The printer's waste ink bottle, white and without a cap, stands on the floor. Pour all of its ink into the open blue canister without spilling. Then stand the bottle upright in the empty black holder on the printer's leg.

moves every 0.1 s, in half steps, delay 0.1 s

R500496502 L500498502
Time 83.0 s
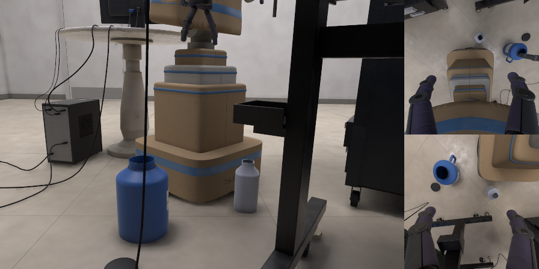C512 R498472497500600500567500574126t500426646i500574647e459390466 L545428548500600500433500426126t500575646i500426647e576347594

R500498504
R504500508502496498500
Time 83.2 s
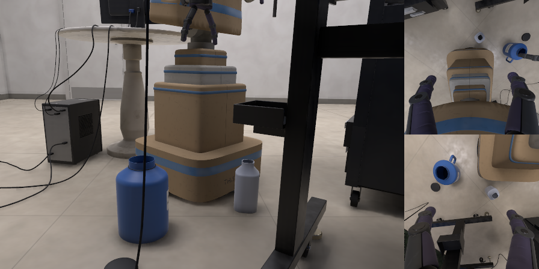C512 R498472497500600500567500574126t500426646i500574647e459390466 L545428547500600500433500426126t500575646i500426647e576347593

R511502516504490496500
R519506525508486494500e506528498
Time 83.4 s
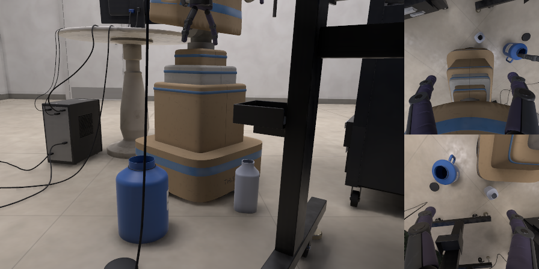C512 R499472497501600501566498575126t500426646i500574647e459390466 L545428547500600500433500426126t500575646i500426647e575347593

R527510535512480492500e508540498
R534512543516474487500e502548498
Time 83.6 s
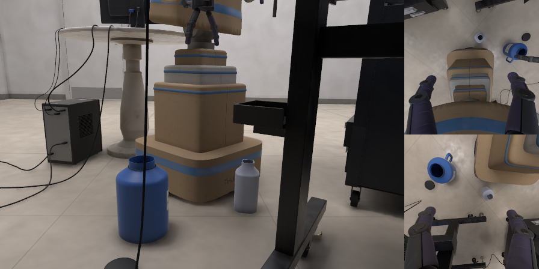C512 R501474500503600505561494579126t500426646i500574647e460392465 L545428547500600500433500426126t500575646i500426647e575347593

R538512549517472483500e504554502
R542512556519470479500e500566504
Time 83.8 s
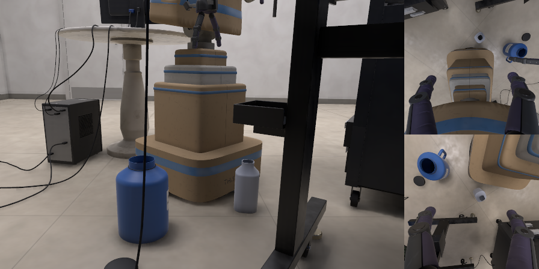C512 R505475505507599511552487584126t500426646i500574647e461397465 L545428547500600500433500426126t500575646i500426647e575348593

R544512558519470477500e496568506
R546510558519470473500e490574510
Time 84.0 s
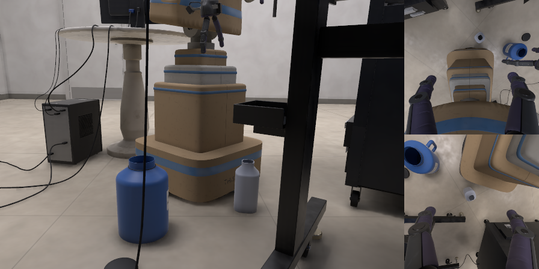C512 R510477511513597519541477588126t500426646i500574647e461404465 L545428547500600500433500426126t500575646i500426647e575347593

R546506558519472469500e485578515
R546504552519476467500e477582521
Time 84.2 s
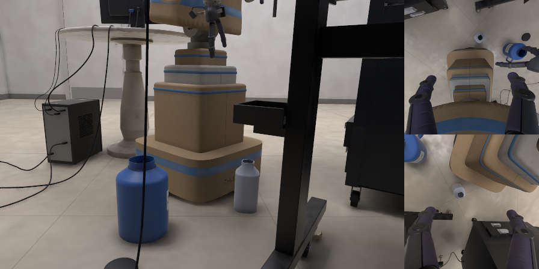C512 R515478518520594528528467590126t500426646i500574647e461411466 L545428547500600500433500426126t500575646i500426647e575347593

R544504542517480467500e469582527
R539504532515484465500e463578533
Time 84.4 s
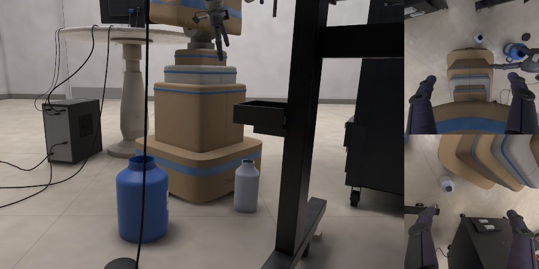C512 R521478523528589536516458590126t500426646i500574647e459420468 L545428547500600500433500426126t500575646i500426647e575348593

R533504521509490468500e457572536
R526506509505494470500e456566540
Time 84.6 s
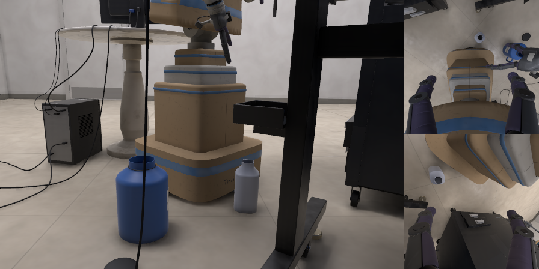C512 R525479526536583542506453588126t500426646i500574647e456428472 L545428547500600500433500426126t500575646i500426647e575348593

R520510499503498472500e452560544
R512516490499502476500e450554546
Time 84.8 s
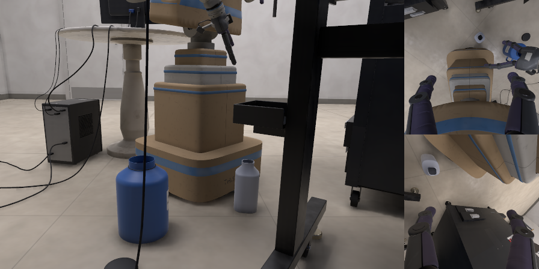C512 R528480526544578544499451587126t500426646i500574647e452435476 L545428547500600500433500426126t500575646i500426647e575347593

R503518482497504480500e452544544
R497520478493504484500e454534542
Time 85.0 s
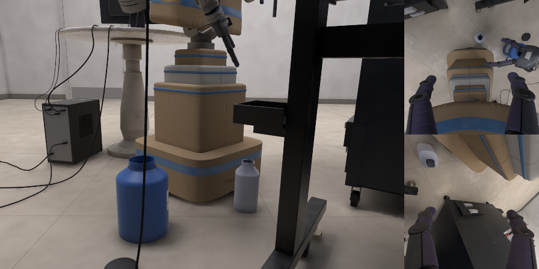C512 R529482525550575543496452588126t500426646i500574647e446441481 L545428547500600500433500426126t500575646i500426647e575348593

R493522476494504488500e457526538
R489520478494506492500e463520533
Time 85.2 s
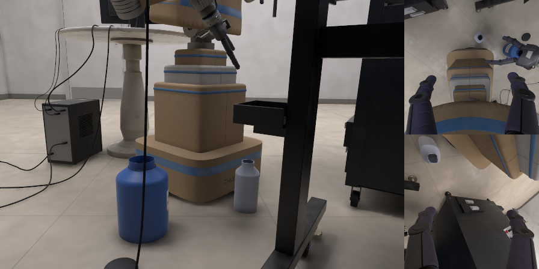C512 R529484522555573541494454589126t500426646i500574647e441445485 L545428547500600500433500426126t500575646i500426647e575348593

R487518482494506494500e471516527
R489512486494504496500e479510521
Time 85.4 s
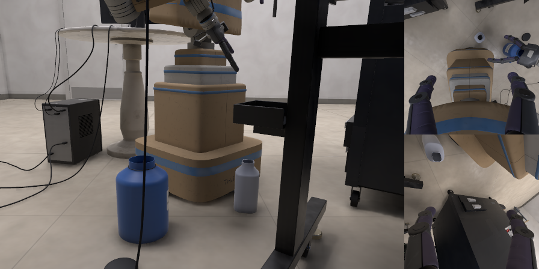C512 R527487519557572539495456590126t500426646i500574647e437447489 L545428547500600500433500426126t500575646i500426647e576348593

R492508490494502498500e486506513
R496502496
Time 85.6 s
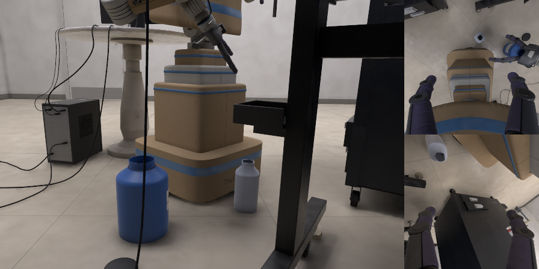C512 R526488517559572537496458590126t500426646i500574647e434448491 L545428547500600500433500426126t500575646i500426647e576348593

hold
hold
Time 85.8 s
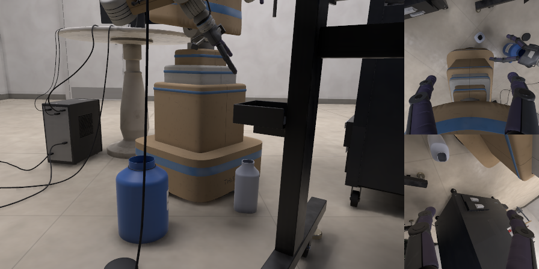C512 R526489517559572536496459591126t500426646i500574647e434449492 L545428547500600500433500426126t500575646i500426647e576348593

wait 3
R500494504
hold
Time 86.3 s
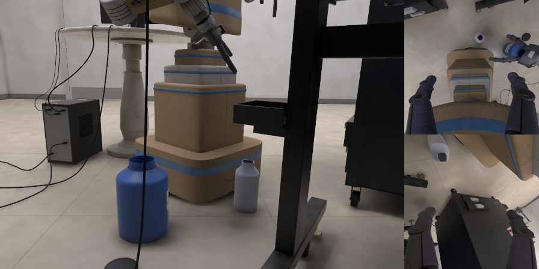C512 R526489517559573536496459591126t500426646i500574647e434449492 L545428547500600500433500426126t500575646i500426647e575348593

hold
hold
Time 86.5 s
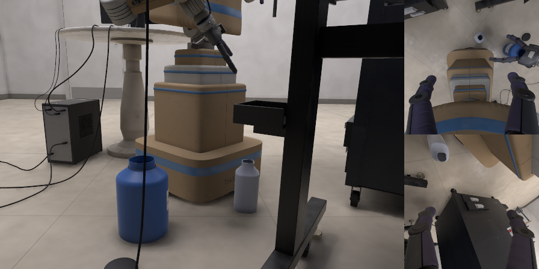C512 R526488517559573536496459591126t500426646i500574647e434449492 L545428547500600500433500426126t500575646i500426647e575348593

R500500502498500496500
R500504502494498492500e486494505
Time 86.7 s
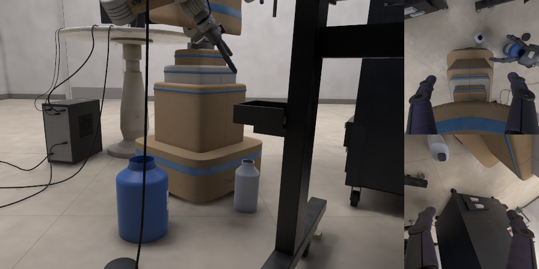C512 R526488517559572536496459591126t500426646i500574647e434449492 L545428547500600500433500426126t500575646i500426647e575348593

R502508504488494488500e478492505
R502512504483492485500e473500517
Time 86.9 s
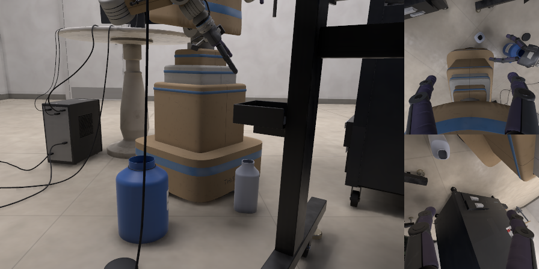C512 R526489517561571534493462592126t500426646i500574647e432448492 L545428547500600500433500426126t500575646i500426647e575348593

R502518504479492481500e469510531
R502520504477492481500
